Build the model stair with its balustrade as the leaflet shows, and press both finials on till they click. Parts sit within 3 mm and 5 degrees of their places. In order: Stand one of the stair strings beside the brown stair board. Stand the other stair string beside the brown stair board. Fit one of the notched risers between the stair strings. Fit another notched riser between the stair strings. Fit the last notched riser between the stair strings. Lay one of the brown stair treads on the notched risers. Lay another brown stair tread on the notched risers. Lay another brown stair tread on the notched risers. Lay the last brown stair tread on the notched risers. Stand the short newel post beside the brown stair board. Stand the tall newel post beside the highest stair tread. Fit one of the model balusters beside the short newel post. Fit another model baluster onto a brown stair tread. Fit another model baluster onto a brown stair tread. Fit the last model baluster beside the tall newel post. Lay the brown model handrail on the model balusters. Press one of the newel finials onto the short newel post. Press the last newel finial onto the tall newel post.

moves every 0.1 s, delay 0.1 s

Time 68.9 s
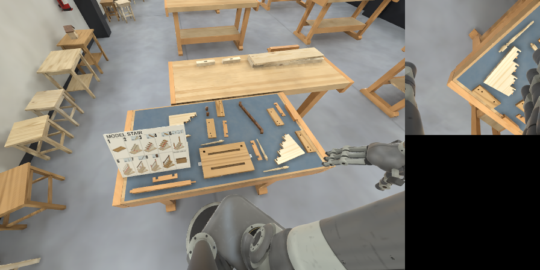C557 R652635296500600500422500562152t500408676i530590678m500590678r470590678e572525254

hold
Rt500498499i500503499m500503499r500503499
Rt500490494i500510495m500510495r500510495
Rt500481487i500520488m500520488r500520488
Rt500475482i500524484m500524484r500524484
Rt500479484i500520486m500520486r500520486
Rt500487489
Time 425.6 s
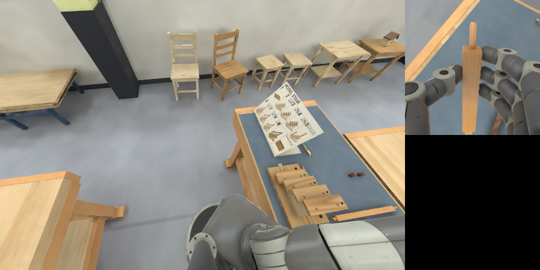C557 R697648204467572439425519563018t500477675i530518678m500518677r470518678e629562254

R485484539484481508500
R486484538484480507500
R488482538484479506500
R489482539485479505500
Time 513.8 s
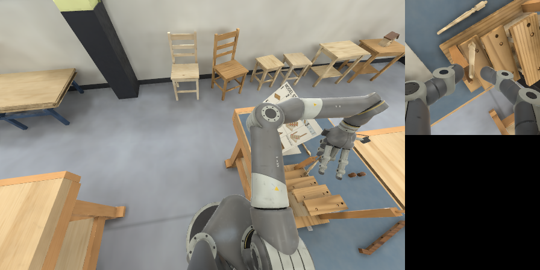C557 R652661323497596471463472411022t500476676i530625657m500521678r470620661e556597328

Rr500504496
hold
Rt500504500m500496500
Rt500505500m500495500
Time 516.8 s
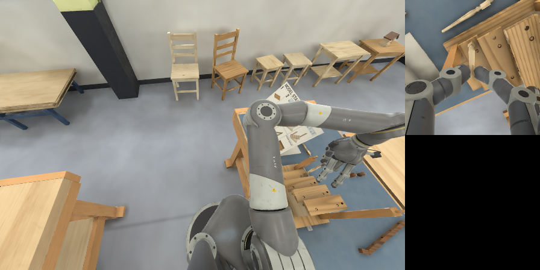C557 R650660312501600496463497407003t500485676i530596676m500512678r470595676e552591327

hold
hold
hold
hold
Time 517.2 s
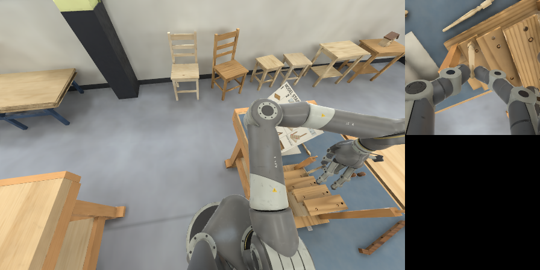C557 R650660311501600498463499407003t500485676i530595676m500512678r470594676e552591327

R500501500
R500502500
R500502500
R500502500
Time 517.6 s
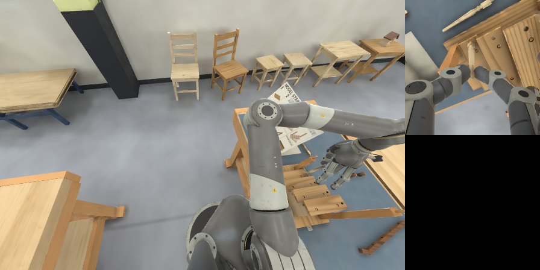C557 R650660311500600498463499407003t500485676i530595676m500512678r470594676e552591327

hold
R500501500
hold
R500500499501500500500
hold
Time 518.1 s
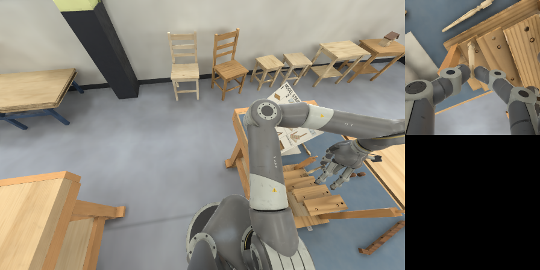C557 R650661311500600498463499407003t500485676i530595676m500512678r470594676e552591327

hold
hold
R500500500500504500500
R500501500500507500500
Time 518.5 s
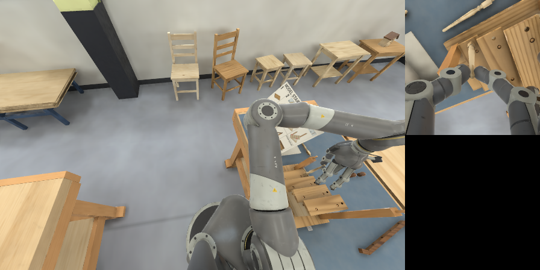C557 R650661311500600499462499408003t500485676i530595676m500512678r470594676e552591327

R500501500500509500500
R500502500500509500500
R499503500500506500500
R499503500
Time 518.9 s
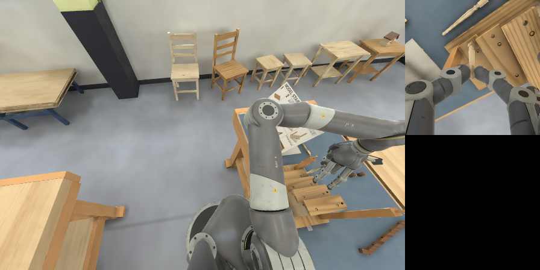C557 R650661311501600499450499413003t500485676i530595676m500511678r470594676e552590327

hold
hold
hold
R500502500500501500500
hold
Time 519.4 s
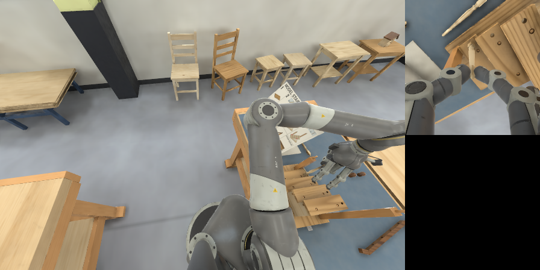C557 R650661311501600499449499414003t500485676i530595676m500511678r470594676e552590327

R500502500500504500500
R500501500500507500500
R500501501500507500500
R500502501500505500500e500503501
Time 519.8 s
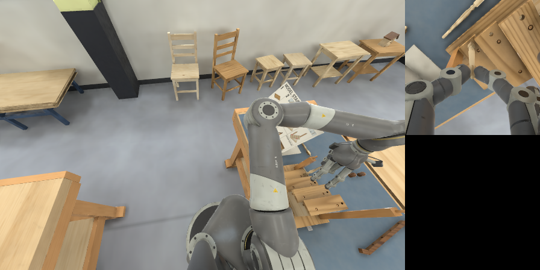C557 R650661311501600499442499419003t500485676i530595676m500511678r470594676e552590327

R500502500500503500500
hold
hold
R500501500
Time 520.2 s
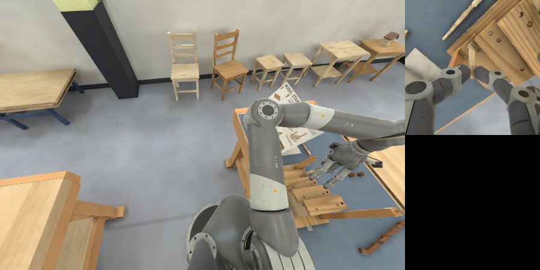C557 R650661311501600499440500420003t500485676i530595676m500511678r470594676e552590327

R499500500
hold
R500499500
hold
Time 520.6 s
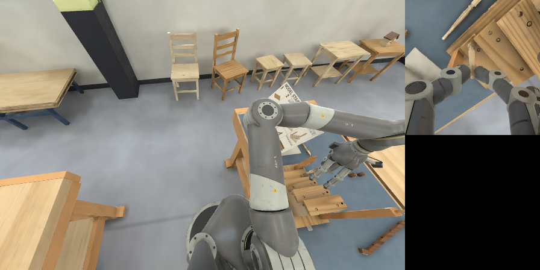C557 R650661311501600499440499420003t500485676i530595676m500512678r470594676e552590327

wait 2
Rt500503499m500495498
Rt500501500m500499500
Rt500498500m500502500
Rt500497500m500503500
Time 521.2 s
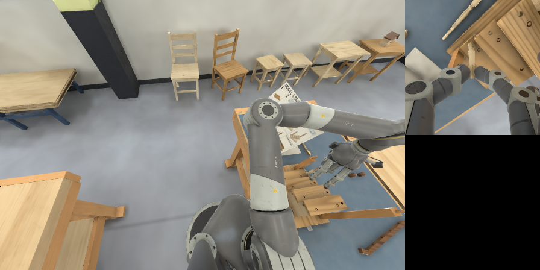C557 R650661311501600499440499420004t500485676i530595676m500513678r470594676e552590327

Rt500496500m500504500
Rt500493500i500508496m500507500r500509496
Rt500495500i500518490r500519490
Ri500520488r500520489
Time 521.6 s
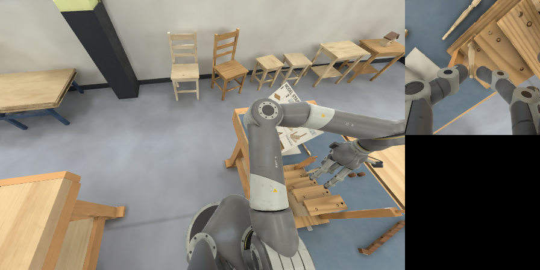C557 R650661311501600499440499420015t500480676i530599674m500518678r470599674e552590327

Ri500518488r500517489
Ri500513490r500512490
Ri500509493r500509493
Rr500506495
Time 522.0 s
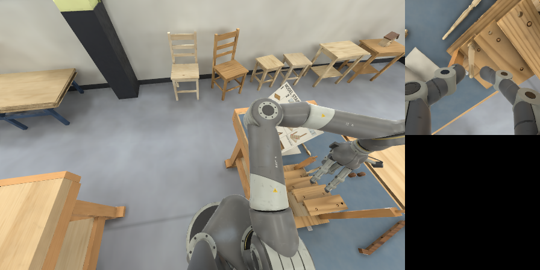C557 R650661311501600499440499420019t500478676i530620661m500521678r470619662e552590327

Ri500503498r500504497
Ri500501499
hold
R500497500i500501499
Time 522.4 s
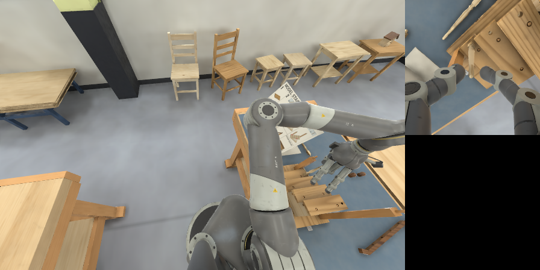C557 R650661311501600499440499420020t500478676i530623658m500521678r470625657e552590327

R500493500i500503497
R500486500
R500478500
R500477500
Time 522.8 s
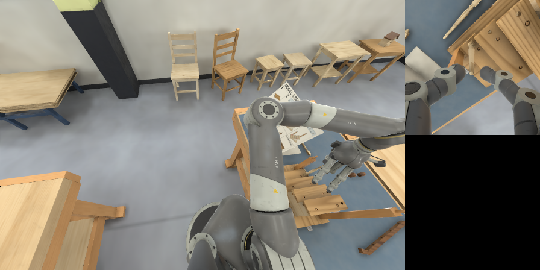C557 R650656311501600499440500420020t500478676i530622659m500521678r470625657e551586326

R500482500
R500490500
hold
hold
